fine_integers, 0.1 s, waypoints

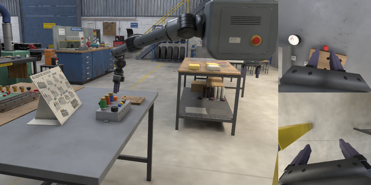R 519 -289 206, 0 0 -100, 0 100 0, 94. L 470 669 79, 1 13 -99, 99 -12 0, 35. Base. Camera -1269 420 485, 97 5 -23, 5 -100 2
51882,-28906,20554,13,31410,-20,9400,47015,66912,7889,-22848,-20165,-1519,3524,0,0,0

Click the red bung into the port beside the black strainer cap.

51831,-28925,20589,13,31416,-1,9400,47675,67271,5136,-23246,-19550,-1846,3524,-46,13,7
